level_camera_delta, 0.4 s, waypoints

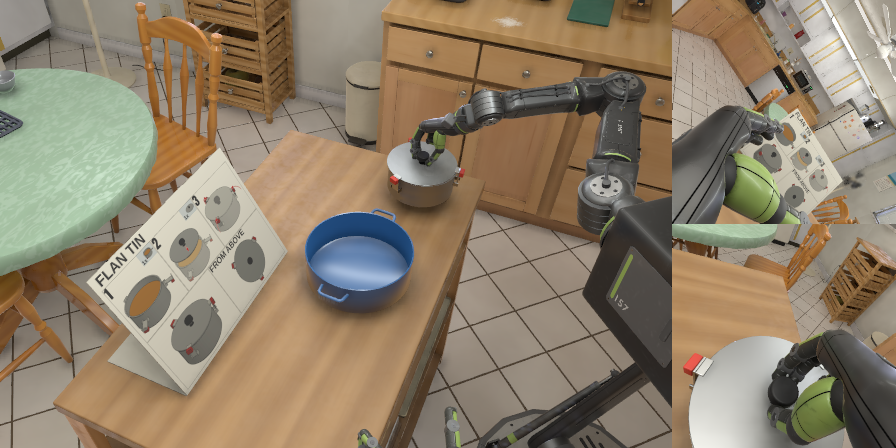R 222 907 1193, -22 97 -10, -62 -6 78, 20, tips 13 30 123, 24 66 125, 6 63 124, -10 41 59, -21 40 53. L 96 719 373, -27 -8 96, 96 -6 26, 96, tips 15 12 123, 21 -106 124, 4 -106 125, -13 -107 122, -28 -104 102. Base. Camera 1031, 0 69 72, 100 0 0

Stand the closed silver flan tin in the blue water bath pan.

R500432438500492500485t504524492i498486496m500491496r500502497l500502497 L502500497500500500500 B500500500
